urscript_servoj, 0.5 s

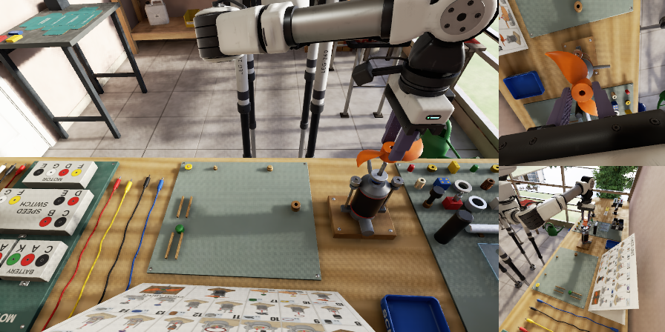R joints 28 106 -77 93 -73 101 -22, 716 187 248, 0 1 -100, -100 -1 0, 33. Torso joints 607. Base. Camera 1071 -28 582, -67 -9 -74, -7 100 -6
servoj([0.4860, 1.8481, -1.3409, 1.6303, -1.2710, 1.7702, -0.3772])
rq_move(178)
set_torso([0.607])
set_base([0.000, 0.000, 0.0000])

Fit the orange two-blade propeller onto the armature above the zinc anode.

servoj([0.4964, 1.8156, -1.3718, 1.6663, -1.3014, 1.7345, -0.3665])
rq_move(193)
set_base([0.000, 0.000, -0.0004])
